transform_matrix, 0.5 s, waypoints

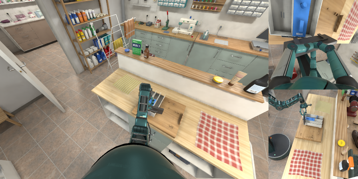R 542 -145 186, -11 -46 -88, -73 -56 39, 7, tips 0 -7 146, 4 2 151, -21 12 152. Base. Camera 109 -2 869, 66 -2 -75, -3 -100 0
matrix: 0.674 -0.731 -0.109 0.542 -0.685 -0.564 -0.461 -0.145 0.276 0.385 -0.881 0.186; gripper: 0.007; thumb: 0.000 -0.007 0.146; index: 0.004 0.002 0.151; middle: -0.021 0.012 0.152
base: 0.000 0.000 0.000

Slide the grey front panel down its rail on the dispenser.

matrix: 0.473 -0.849 -0.237 0.556 -0.854 -0.375 -0.360 -0.104 0.216 0.373 -0.902 0.185; gripper: 0.025; thumb: 0.000 0.009 0.134; index: -0.028 -0.016 0.117; middle: 0.017 -0.010 0.123
